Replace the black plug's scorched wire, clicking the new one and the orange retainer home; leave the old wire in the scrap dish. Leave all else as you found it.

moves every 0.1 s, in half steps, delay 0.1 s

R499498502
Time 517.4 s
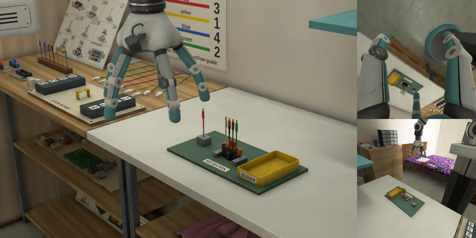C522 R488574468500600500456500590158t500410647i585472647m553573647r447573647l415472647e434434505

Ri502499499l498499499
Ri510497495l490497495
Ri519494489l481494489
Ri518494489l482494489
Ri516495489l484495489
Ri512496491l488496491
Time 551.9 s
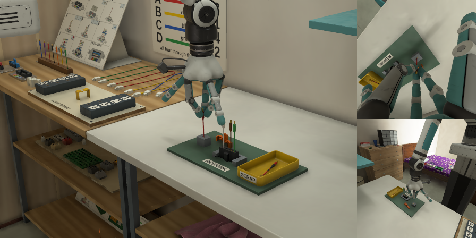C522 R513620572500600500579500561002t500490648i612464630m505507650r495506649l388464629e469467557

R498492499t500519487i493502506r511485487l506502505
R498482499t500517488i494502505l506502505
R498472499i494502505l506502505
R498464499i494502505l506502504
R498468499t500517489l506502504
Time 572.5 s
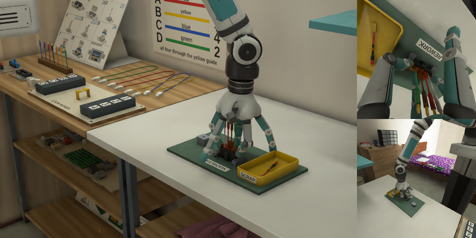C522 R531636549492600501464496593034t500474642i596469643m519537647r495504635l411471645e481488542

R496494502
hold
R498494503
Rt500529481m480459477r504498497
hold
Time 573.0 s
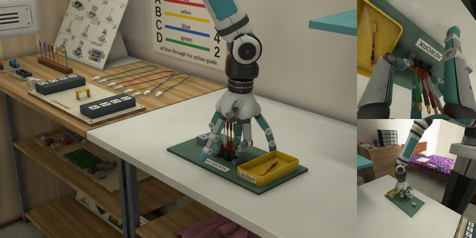C522 R531636549492600501465496593034t500474642i596469643m519537647r495504635l411471645e481487542

hold
R497494505t500516492i502499499m488478492r502499499
Rt500500499i501500500m499500500r500500501
R497496505t500500499m500501500r500501500
R497498505t500500499m500501500r499501500
R497498505m501501500r499502500
R497496505t500501499i502499499r498503501l498499499
R495490504t500496500i505498497m504503500r494508504l494498497
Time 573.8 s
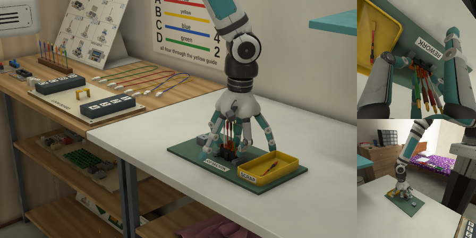C522 R531635550492600501465496593039t500469643i595470644m519538647r494505635l411471645e481487542

R496478502t500489502i510496493m507503500r487519509l487496493
R496460502t500482502i513495490m509504499r482526509l487496492
R497446501t500481502i510496492m510505499r482526507l487496491
R498430499t500486501i505498496m509507499r485522504l489496491
R498418499t500489501i504499496m508509500r489517502
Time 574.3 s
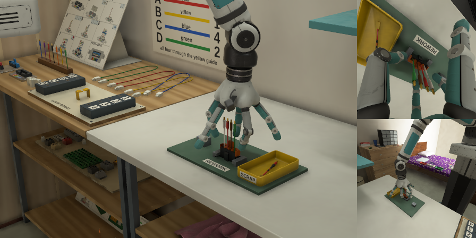C522 R530628551493600501465496594075t500451646i607465635m528542647r478529645l397467637e479480542

R495412497t500490501i505499495m508509500r491514501l494498496
R490410493t500494500i504499496m505506500
R484412487t500498500i504499496m502502500l498499498
R479416484l499500499
R479422484m499498500
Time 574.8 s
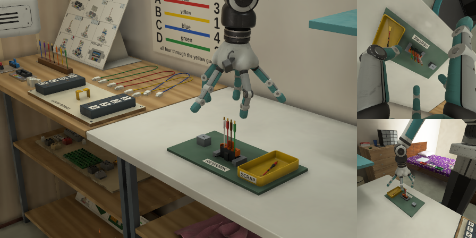C522 R528605549493600501465496594108t500439647i608465633m538552647r465549647l388464630e470462540

R479430484
R484446487m498498500
R491464492
R495484497i504498497m499499500
hold
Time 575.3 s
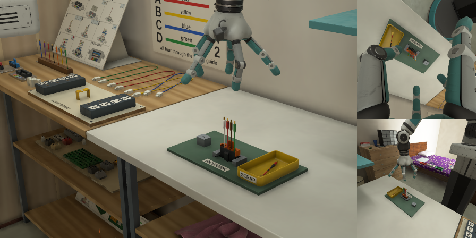C522 R524589546493600501465496594107t500439647i608465634m536550647r464549647l388464629e461450538

R498498499i504499496
Ri503499497
hold
hold
hold
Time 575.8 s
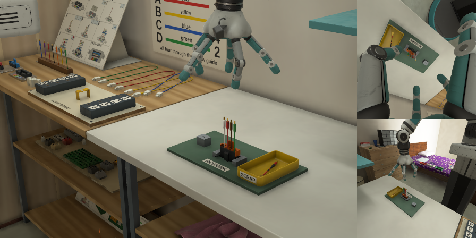C522 R524588546492600501465496594107t500439647i612463629m536550647r464549647l388464629e461450538

hold
hold
hold
hold
hold
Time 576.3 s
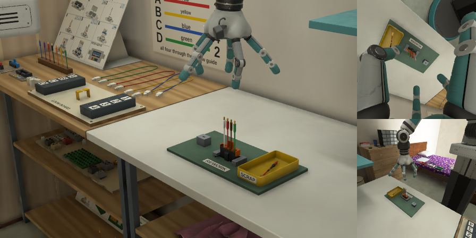C522 R524588546492600501465496594107t500439647i612463629m536550647r464549647l388464629e461450538

hold
hold
hold
hold
hold
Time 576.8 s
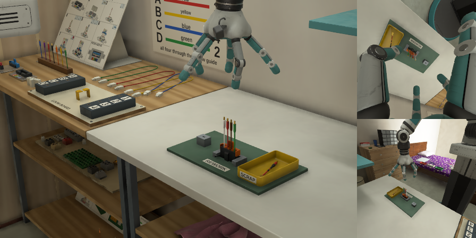C522 R524588546492600501465496594107t500439647i612463629m536550647r464549647l388464629e461450538

done
